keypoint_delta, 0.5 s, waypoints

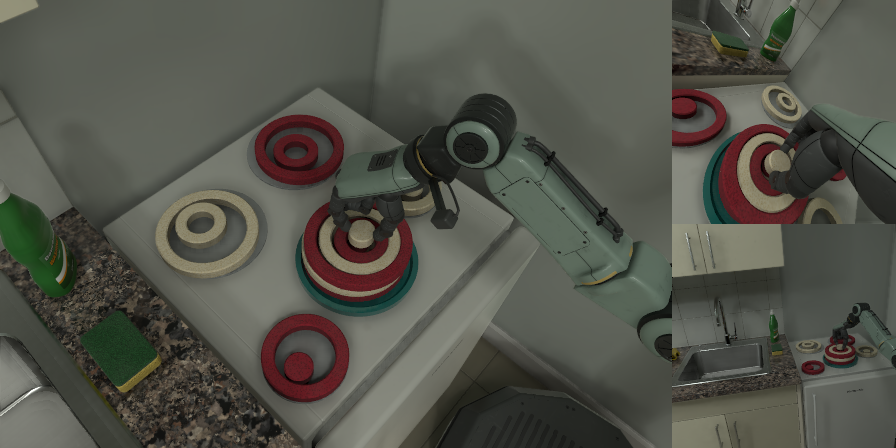R 61 656 464, 0 100 0, -95 0 32, 19, tips 19 28 148, 20 81 150, 8 52 82, -13 50 72. Base. Camera 1614, 3 81 58, 100 -3 0

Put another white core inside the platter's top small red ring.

R500511500504499498496499501t500498500i500502500m500500501r500500500 B500500500
